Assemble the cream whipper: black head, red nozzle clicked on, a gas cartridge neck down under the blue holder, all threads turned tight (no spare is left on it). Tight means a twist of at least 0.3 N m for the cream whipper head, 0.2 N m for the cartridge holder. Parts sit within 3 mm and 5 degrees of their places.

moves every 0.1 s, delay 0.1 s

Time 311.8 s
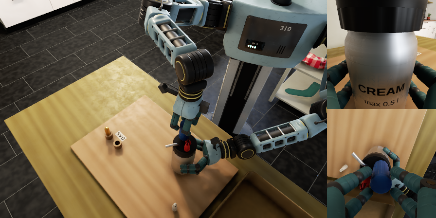C552 R519636344500600500542500591027t519479631i519521631m481522631r481478631e495588417 L519680339401510487487500599070t518542631i519456631m481455631r481542631e642648366

R502499501499424500500
R502499501500424501500
R502500501500424501500
R502499501500424501500e501504498
R501500501500425500500
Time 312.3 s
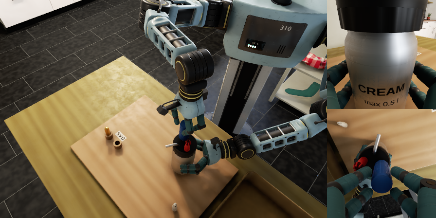C552 R519636344500600500444500583027t519479631i519521631m481521631r481478631e495591416 L519680339401510487487500599070t518542631i519456631m481455631r481542631e642647367

R501499501500425500500
R501499501500425500500
R501499501500424500500
R501499501500424500500e500503499
R502500501500424500500
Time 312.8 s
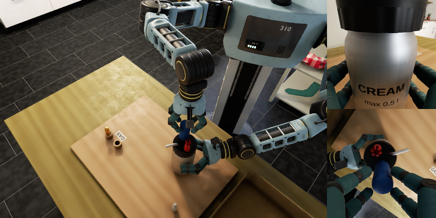C552 R519636344500600500400500495027t519479631i519521631m481521631r481478631e494592416 L519680339401510487487500599070t518542631i519456631m481455631r481542631e642648366

R502500501500424500500
R502499501500424500500
R501499501500424500500
R501499501500426500500
R501499501500436500500
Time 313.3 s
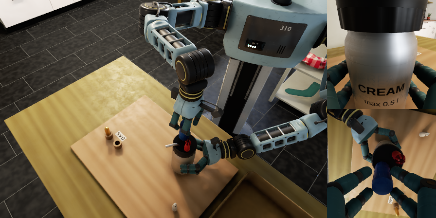C552 R519636344500600500444500417027t519479631i519521631m481521631r481478631e494594416 L519680339401510487487500599070t518542631i519456631m481455631r481542631e642647366

R502499501500450500500
R502499500500468500500
hold
R501500501
hold
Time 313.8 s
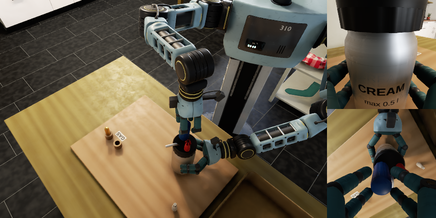C552 R519636344500600500516500401027t519479631i519521631m481521631r481478631e494595415 L519680339401510487487500599070t518542631i519456631m481455631r481542631e642647366

hold
hold
R501499501t500505500i500494500m500495500r500506500
hold
Rt500505500i500494500m500495500r500506500
R501499501t500505500i500494500m500495500r500506500
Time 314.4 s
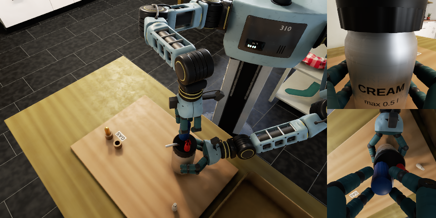C552 R519636344500600500518500402019t519482631i519517631m481518631r481482632e494596416 L519680339401510487487500599070t518542631i519456631m481455631r481542631e642647366

Rt500505500i500494500m500495500r500506500
Rt500505500i500494500m500499500r500501499
Rt500505500i500497500r500500499
R501500501500501500500t500505500i500500499e501497500
R501500501500506500500t500506500i500500499
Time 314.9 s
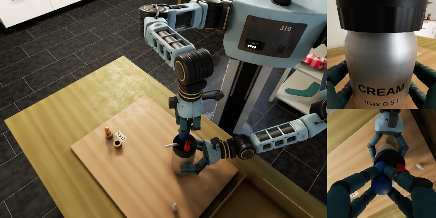C552 R519636344500600500518500402007t519489631i519512632m481516632r481485632e494595416 L519680339401510487487500599070t518542631i519456631m481455631r481542631e642647366

R501499501500515500500t500506499
R501499501500529500500t499505497i500490497m500491497r500508497
R501500500500544500500t499509495i500483493m500483493r500515494
R501500500500558500500t499510494i500481491m500481491r500517492
R501499501500569500500t500509495i500485493m500484493r500514494
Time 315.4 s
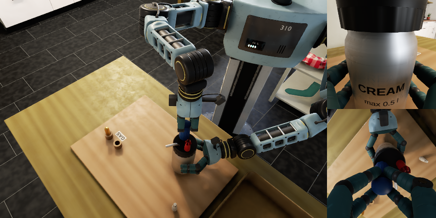C552 R519636344500600500492500400001t519492631i519510631m481515631r481487631e494594416 L519680339401510487487500599070t518542631i519456631m481455631r481542631e642647366

R501499501500575500500t500510495i500484492m500484493r500515493
R501498501500578500500i500482491m500482492r500517492e502494500
R501498502500579501500t499511495m500481492r500518492
R501498502500579501500i500482491
R501498502500579500500
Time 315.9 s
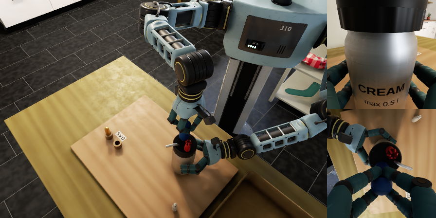C552 R519637344500600500413500452000t519493630i519508630m481513630r481488630e494593416 L519680339401510487487500599070t518542631i519456631m481455631r481542631e642647366

R501498502499579500500
R501498502499579500500e502494499
R502498502500579500500
R502498501500579500500
R502498501500580500500
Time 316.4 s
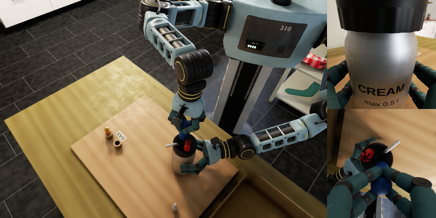C552 R518637344500600500416500554000t519493630i519508630m481512631r481488630e494591417 L519680339401510487487500599070t518542631i519456631m481455631r481542631e642647366

R502498501500580500500
R502498501500580500500e504493498
R502498501500579500500
R502499501500579500500
R502498501500579500500
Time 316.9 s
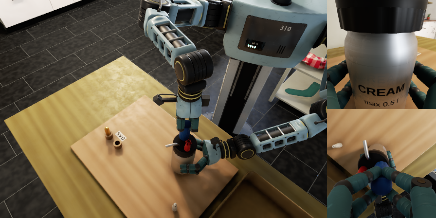C552 R518637344500600500508500600000t519493630i519508630m481512631r481488630e495589417 L519680339401510487487500599070t518542631i519456631m481455631r481542631e642647366

R502499501500579500500
R502498501500579500500e504492499
R502499501500579500500
R502498501500579500500
R502498501500579500500
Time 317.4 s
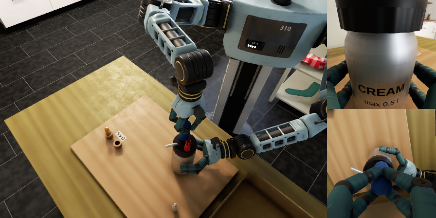C552 R518637344500600500591500541000t519493630i519508630m481512631r481488630e496587418 L519680339401510487487499599070t518542631i519456631m481455631r481542631e642647366

R501498501500580500500
R501498500500578500500e505491500
R501498501500567500500
R501498501500552500500
R502498501500533500500
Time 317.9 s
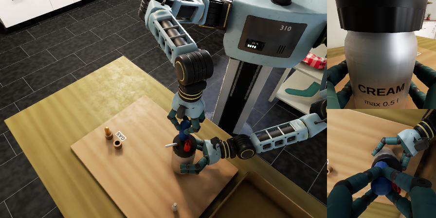C552 R519637344500600500581500441000t519493630i519508630m481512631r481488630e497584418 L519680339401510487487499599070t518542631i519456631m481455631r481542631e642647366

hold
Rt499507497i500488495m500488495r500512495
R501498501
hold
Ri500487494
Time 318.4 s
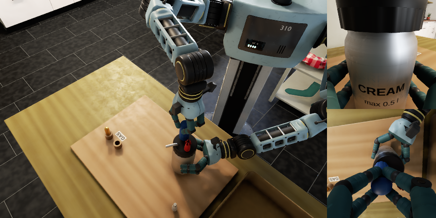C552 R519637344500600500561500421000t519493630i519509631m481513631r481488630e497583418 L519680339401510487487500599070t518542631i519456631m481455631r481542631e642647366

hold
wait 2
R501497501
hold
hold
Rt499507497r500512495
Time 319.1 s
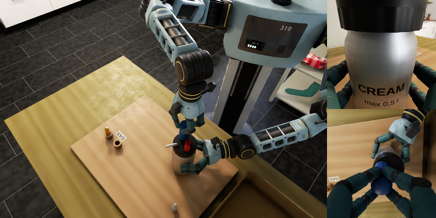C552 R519637344500600500561500421000t519493630i519509631m481513631r481488630e497583418 L519680339401510487487500599070t518542631i519456631m481455631r481542631e642647366

Rt499502498i500493496m500492496r500507496
R501498502500498500500t499493500i500504499m500501499r500498499
R501498502500495500500t499487500i500511500m500507500r500492500
R501498502500485500500t499487501i500512501m500508501r500492501
R501498501500472500500t500490501i500511501m500507500r500493501
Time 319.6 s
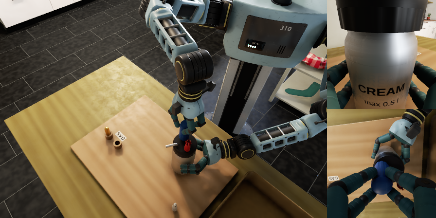C552 R519637344500600500563500423015t519484630i519515631m481517631r481483630e497583418 L519680339401510487487500599070t518542631i519456631m481455631r481542631e642647366

R501500501500455500500t500497500i500505500m500504500r500497500
R501500501500441500500m500501500r500499500
R502500501500431500500t500501500i500499500
R501499501500427501500i500499500m500499500
R501499501500425501500e500505497
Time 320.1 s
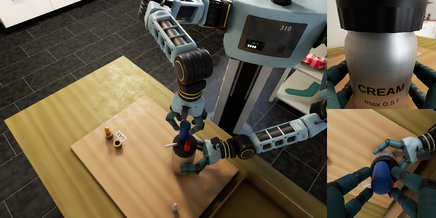C552 R519636344500600500598500480027t518478631i519522631m481522631r481479631e496585418 L519680339401510487487500599070t518542631i519456631m481455631r481542631e642647366

R501499501500425500500
R502499501500425500500
R502499501500425500500
R502500501500424500500
R501499501500424500500
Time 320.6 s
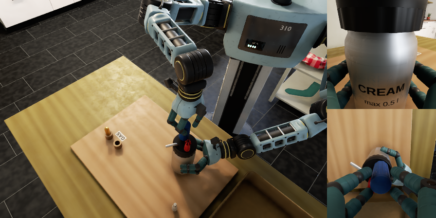C552 R519636344500600500568500573027t518479631i519521631m481521631r481479631e495587417 L519680339401510487487500599070t518542631i519456631m481455631r481542631e642647366

R501499501500424500500e500505498
R502499501499425500500
R502499501499425500500
R502499501499425500500
R501500501500424501500
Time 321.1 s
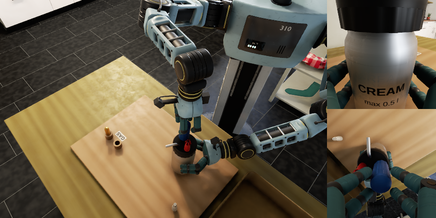C552 R519636344500600500473500596027t518479631i519521631m481521631r481479631e495590417 L519680339401510487487500599070t518542631i519456631m481455631r481542631e642648366

R501500501500424501500
R501499500500424501500e501503497
R502499501500425500500
R502499501500425500500
R501499501500425500500
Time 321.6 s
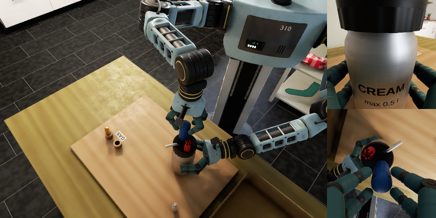C552 R519636344500600500403500526027t518479631i519521631m481521631r481479631e494592416 L519680339401510487487500599070t518542631i519456631m481455631r481542631e642647366

R501499501500424500500
R501499501500424500500
R501500501500424500500e501503498
R501499501500425500500
R501500501500425500500
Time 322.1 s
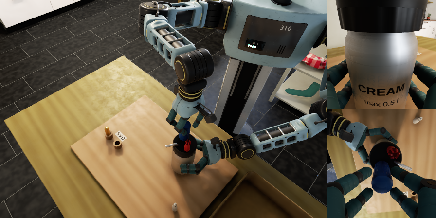C552 R518636344500600500428500431027t518479631i519521631m481521631r481479631e494594416 L519680339401510487487500599070t518542631i519456631m481455631r481542631e642647367

R502499501500427500500
R502499501500436500500
R502499501500449500500
R501499500500467500500
hold
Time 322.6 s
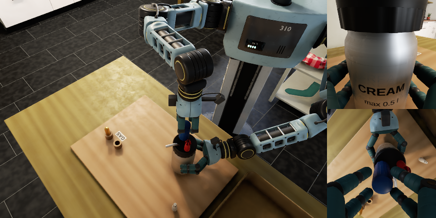C552 R519636345500600500502500400027t518479631i519521631m481521631r481479631e494595416 L519680339401510487487500599070t518542631i519456631m481455631r481542631e642648366

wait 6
R502500501
hold
hold
R502500501t500505500i500495500m500495500r500505500
R502500501
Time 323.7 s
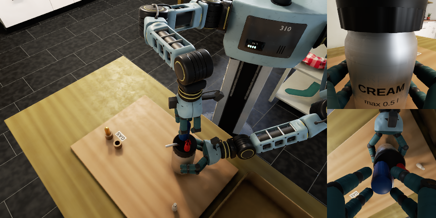C552 R519637344500600500517500401026t518479631i519521631m481521631r481479631e494595416 L519680339401510487487500599070t518542631i519456631m481455631r481542631e642648366

Rt500505500i500495500m500495500
Rt500505500i500495500m500495500r500505500
Rt500505500i500495500m500495500
Rt500505500i500495500m500500499r500505500
Rt500505500i500495500m500501500r500499500
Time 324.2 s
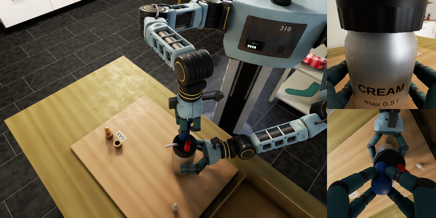C552 R519637344500600500517500401010t518487631i519513631m481516632r481485631e494596416 L519680339401510487487500599070t518542631i519456631m481455631r481542631e642648366

R502500501500501501500t500505500i500498500r500499500
R502500501500507501500t500506500i500501500
R502500501500515500500t500506500i500501500
R501500500500529500500t500505497i500491497m500492497r500508497
R501500500500544500500t500509495i500484493m500484494r500515494e501495501
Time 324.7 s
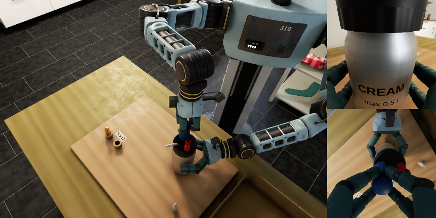C552 R519637345500600500511500401005t519492632i519513632m481517632r481484631e494595416 L519680339401510487487500599070t518542631i519456631m481455631r481542631e642648366

R501500500500558500500t500512493i500479490m500479491r500520491 Lt501472496i499543489m499543490r499457489
R501499501500569500500t500510495i500483492m500483493r500517493
R501498501499575500500t499511494i500483491m500482492r500517492 Li499543489m499542490r499457489
R501498501499578500500r500517492
R501498502500579500500t499510495
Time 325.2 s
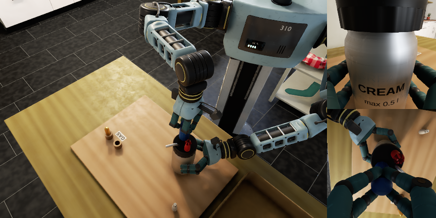C552 R519637344500600500432500427000t519494630i519508630m481514630r481488630e494594416 L519680339401510487487500599070t519542631i519456631m481455631r481542631e642647366

R501498502500579500500
R501498502500579500500e502494500
R502498502500579500500
R502498502499579500500
R502498502500579500500
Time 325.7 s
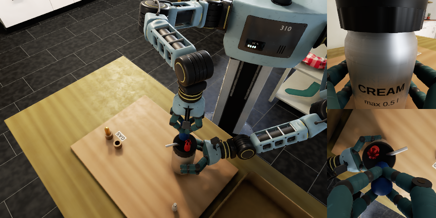C552 R519637344500600500403500525000t519494630i519508630m481513630r481488630e494592416 L519680339401510487487500599070t519542631i519456631m481455631r481542631e642647366

R501498502500579500500
R502498501500579500500e504493498
R502498501500579500500
R502499501500579501500
R502498501500580501500
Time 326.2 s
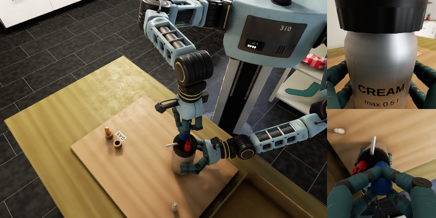C552 R519637344500600500466500594000t519494630i519508630m481513630r481488630e495590417 L519680339401510487487500599070t519542631i519456631m481455631r481542631e642647366

R502499501500580500500
R502498501500579500500e503493500
R502499501500579500500
R502499501500579500500
R502499501500579500500
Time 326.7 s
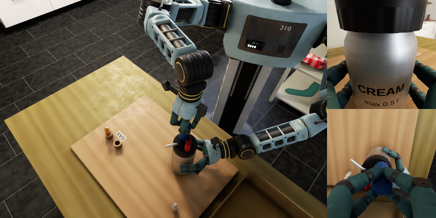C552 R519637344500600500574500567000t519494630i519508630m481513630r481488630e495588417 L519680339401510487487500599070t519542631i519456631m481455631r481543631e642647367

R502498501500579500500
R502499501500579500500e505491499
R502499501500579500500
R501498501500577500500
R501498501500567500500
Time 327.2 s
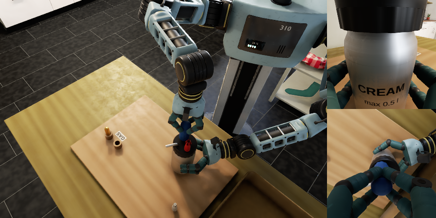C552 R519637344500600500597500477000t519494630i519508630m481513630r481488630e496585418 L519680339401510487487500599070t519542631i519456631m481455631r481543631e642647366

R501498500500553500500
R502498501500533500500
R502498501500517500500
Rt499506497i500489495m500488495r500511495
hold
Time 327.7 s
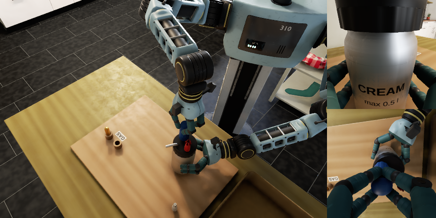C552 R519637344500600500561500421000t519494630i519508630m481513630r481488630e497583418 L519680339401510487487500599070t519542631i519456631m481455631r481543631e642647366

hold
Rr500512495
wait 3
R501497501
hold
hold
Rt499505498i500491496m500490496r500510496
Rt499497499i500499498m500497498r500503498
R502497501500498500500t499489501i500509500m500505500r500495500
R502497501500495500500t499487501i500512501m500507501r500492501
R502498501500485500500t500488501i500512501m500507501r500492501
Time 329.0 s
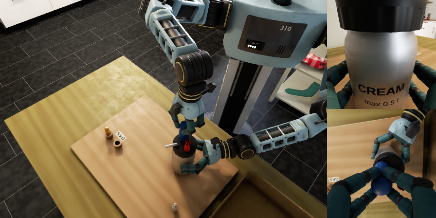C552 R519637344500600500561500420005t519489630i519511630m481515631r481486630e497583418 L519680339401510487487500599070t519542631i519456631m481455631r481542631e642647366

R502499501500472501500
R501500501500455501500t500498500i500503500m500502500r500498500
R502500501500441500500
R501500501500431500500t500501500i500499500
R501499501500427500500
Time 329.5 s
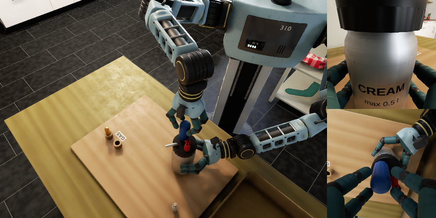C552 R519637344500600500583500444028t519478631i519522631m481522631r481479631e496584418 L519680339401510487487500599070t519542631i519456631m481455631r481542631e642647367

R501499501500425500500e499505499
R502499501500425501500
R502499501500424501500
R502500501500424501500
R502500501500424500500
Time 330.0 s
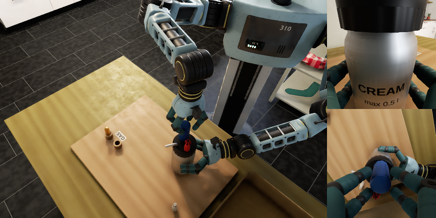C552 R519637344500600500587500548026t519479631i519521631m481522631r481479631e496587418 L519680339401510487487500599070t519542631i519456631m481455631r481542631e642648367

R502499500500425500500
R502499501500425500500
R501499501500424501500e500504497
R501499501500424501500
R501500501500424500500
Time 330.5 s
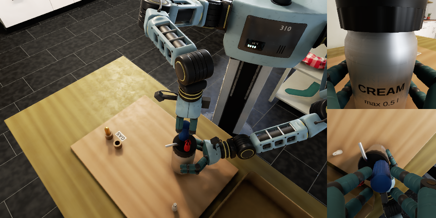C552 R519637344500600500514500599026t519479631i519521631m481522631r481479631e495590417 L519680339401510487487500599070t519542631i519456631m481455631r481543631e642647367

R502500501500424500500
R501499500500425500500
R501499501500425500500
R502499501500425500500e501503498
R502499501500424500500
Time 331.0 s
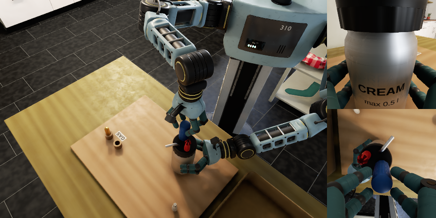C552 R519637344500600500416500554026t519479631i519521631m481522631r481479631e494592416 L519680339401510487487500599070t519542631i519456631m481455631r481542631e642647367

R502499501500424500500
R501499500500424500500
R501499500500424500500
R501500501500424500500
R502499501500424500500e501501498
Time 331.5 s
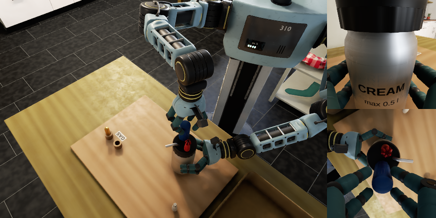C552 R519637344500600500406500465026t519479631i519521631m481522631r481479631e494594416 L519680339401510487487500599070t519542631i519456631m481455631r481542631e642648366

R501500501500425501500
R502499501500427500500
R502499501500436500500
R502499501500449500500
R501499501500468500500
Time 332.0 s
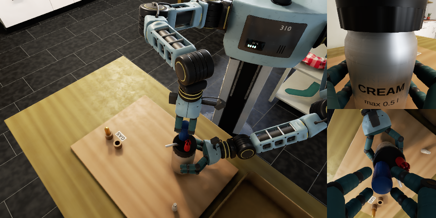C552 R519637344500600500488500401026t519479631i519521631m481522631r481479631e494595416 L519680339401510487487500599070t519542631i519456631m481455631r481542631e642647367

R501499501500483500500
hold
hold
hold
hold
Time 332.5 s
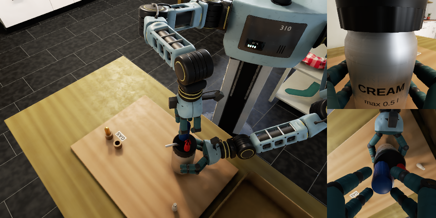C552 R519637345500600500517500401026t519479631i519521631m481522631r481479631e494595416 L519680339401510487487500599070t519542631i519456631m481455631r481543631e642647367

hold
hold
R502500500
R502501500
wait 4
Rt500505500i500495500m500495500r500505500 Lt499472496i501544489m501542490r501457489
Li501544489m501542490r501457489
R501499501t500505500i500495500m500495500r500505500 Li501544489m501542490r501457489
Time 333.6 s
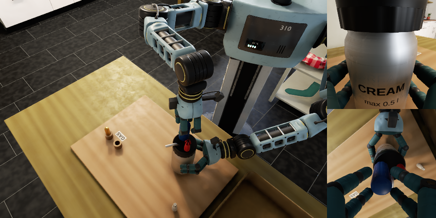C552 R519637344500600500517500401024t519480631i519520631m481521631r481480631e494595416 L519680339401510487487500599070t519542631i519456631m481455631r481542631e642647367

Rt500505500i500495500m500495500r500505500 Li501543488m501543489r501457488
Rt500505500i500495500m500495500r500505500 Li501543488m501543489r501457488
Rt500505500i500495500m500499500r500505500 Li501543489m501543490r501457489
Rt500505500i500495500r500500499 Li501543489m501543490r501457489
R502499501500501501500t500505500i500501500r500499500 Li501544488m501543489r501457488
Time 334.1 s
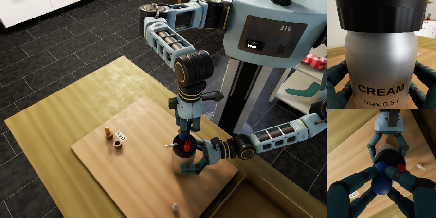C552 R519637344500600500517500401008t519488631i519513631m481516632r481486632e494595416 L519680339401510487487500599070t518542631i519456631m481455631r481542631e642647366

R502500501500507500500t500506500i500501500 Li501544488m501543489r501457488
R501500501500515500500i500498499m500498499r500501500 Li501543489m501542490r501457489
R501500500500529500500t500506497i500490497m500490497r500508497
R501500500500543500500t500509494i500483493m500483493r500515494
R501499500500558500500t500512493i500479490m500479491r500519491
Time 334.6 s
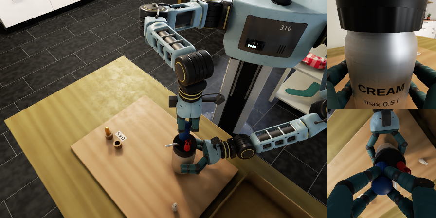C552 R519637344500600500498500400003t519492632i519511631m481515631r481487631e494595416 L519680339401510487487500599070t518542631i519456631m481455631r481542631e642647366

R501499501499569500500t499510495i500483492m500482492r500516493e501495500
R501498501499575500500t499511495i500483491m500482492r500517492
R501498502500578500500
R501498502500579500500
R501498502500579500500r500517492
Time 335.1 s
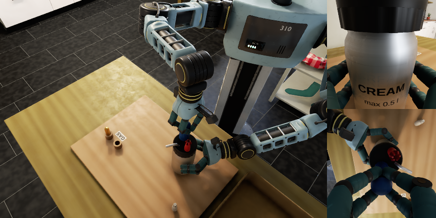C552 R519638344500600500418500443000t519493630i519509630m481513631r481488630e494594416 L519680339401510487487500599070t518542631i519456631m481455631r481542631e642647366

R502498502500579500500e502494500
R502498502499579500500
R502498502500579500500
R501499501500579500500
R501499501500579500500
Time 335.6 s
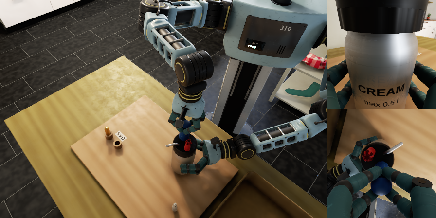C552 R519638344500600500411500545000t519493630i519508630m481512631r481488630e494592417 L519680339401510487487500599070t518542631i519456631m481455631r481542631e642647366

R502498501500579500500
R502498501500579500500e503493500
R502498501500580500500
R502499501500580501500
R502499501500579501500
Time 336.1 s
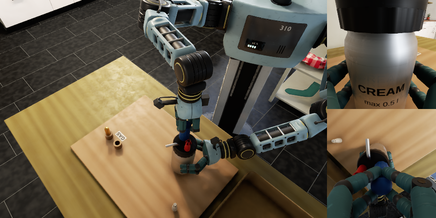C552 R518638344500600500497500600000t519493630i519508630m481512631r481488630e495590417 L519680339401510487487500599070t518542631i519456631m481455631r481542631e642647366

R502498501500579500500
R502498501500579500500
R502498501500579500500e504492500
R502498501500579500500
R502499501500579500500
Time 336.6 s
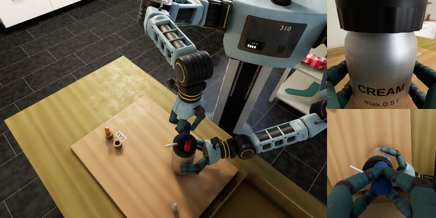C552 R518638344500600500587500550000t519493630i519508630m481512631r481488630e495588417 L519680339401510487487499599070t518542631i519456631m481455631r481542631e642647366

R502499501500579500500
R501498501500580500500
R501498501500578500500
R501498500500567500500
R502498501500552500500e504493499
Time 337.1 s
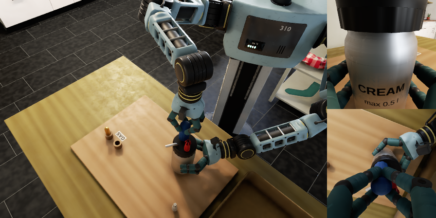C552 R519638344500600500590500457000t519493630i519508630m481512631r481488630e496585418 L519680339401510487487500599070t518542631i519456631m481455631r481542631e642648366

R502498501500533500500
R501498501
Rt499507497i500489495m500488495r500512495
hold
hold
